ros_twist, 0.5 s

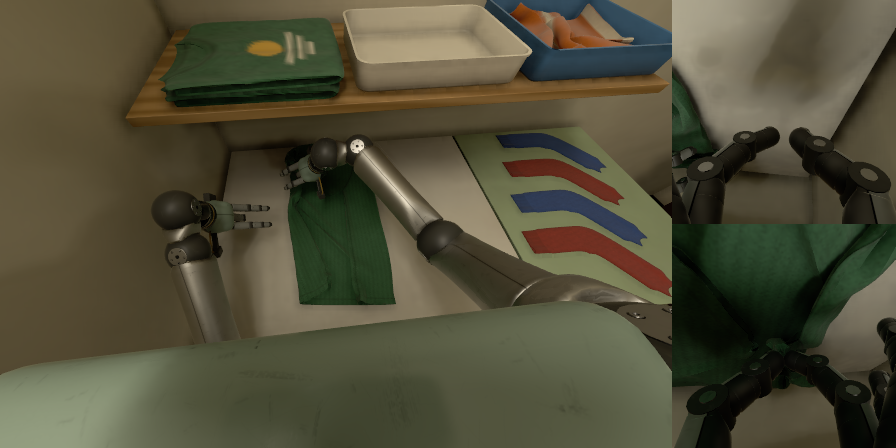R 678 30 820, 50 27 -82, -30 94 12, 0, tips 0 -9 146, 23 77 145, 0 8 148, -23 77 145. L 501 244 852, 46 -4 -89, 1 100 -4, 7, tips 0 13 145, 23 -101 130, 0 -11 146, -23 -99 132. Base. Head -6 59. Camera 122 -7 1412, 51 -6 -86, -11 -99 0

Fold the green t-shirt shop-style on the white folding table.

right_twist: {linear: {x: -0.012, y: -0.036, z: -0.003}, angular: {x: 0.01, y: -0.02, z: 0.02}}
right_gripper: {position: 0.000}
right_thumb: {thumb_x: 0.000, thumb_y: 0.000, thumb_z: 0.000}
right_index: {index_x: 0.000, index_y: 0.000, index_z: 0.000}
right_middle: {middle_x: 0.000, middle_y: 0.000, middle_z: 0.000}
right_ring: {ring_x: 0.000, ring_y: 0.000, ring_z: 0.000}
left_twist: {linear: {x: 0.000, y: 0.001, z: 0.000}, angular: {x: 0.00, y: 0.00, z: 0.00}}
left_gripper: {position: 0.007}
left_thumb: {thumb_x: 0.000, thumb_y: 0.000, thumb_z: 0.000}
left_index: {index_x: 0.000, index_y: 0.000, index_z: 0.000}
left_middle: {middle_x: 0.000, middle_y: 0.000, middle_z: 0.000}
left_ring: {ring_x: 0.000, ring_y: 0.000, ring_z: 0.000}
cmd_vel: {linear: {x: 0.000, y: 0.000}, angular: {z: 0.000}}
head: {pan: 0.00, tilt: 0.00}
